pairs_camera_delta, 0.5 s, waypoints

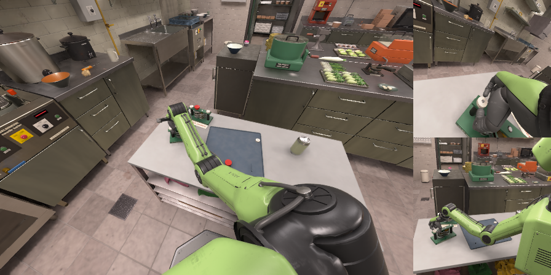R -199 -47 786, -12 69 71, -37 -70 61, 18, tips 17 24 106, 17 70 108, 6 43 74, -10 40 66. Head -28 49. Camera 633, 0 -66 -75

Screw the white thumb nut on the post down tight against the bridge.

position x=+0 y=-1 z=+1 rotation rx=+10.2 ry=-5.3 rz=-28.7 grip=+1 thumb thumb_x=+1 thumb_y=+0 thumb_z=+1 index index_x=+0 index_y=+0 index_z=+0 middle middle_x=+0 middle_y=+0 middle_z=-1 ring ring_x=+0 ring_y=+0 ring_z=+0
